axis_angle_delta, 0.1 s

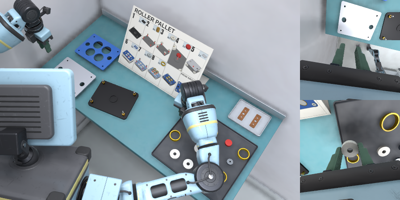R 497 -464 84, 1 1 -100, -38 -93 -1, 40. L 622 158 252, 1 0 -100, -45 -90 -1, 27. Base. Camera -94 -442 1231, 48 11 -87, 19 -98 -2

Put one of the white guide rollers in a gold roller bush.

right position: 1.5 4.7 1.3; rotation: -0.06 0.94 0.35 0.3; gripper: 3.1
left position: 0.0 0.0 0.0
base: 0.0 0.0 0.0
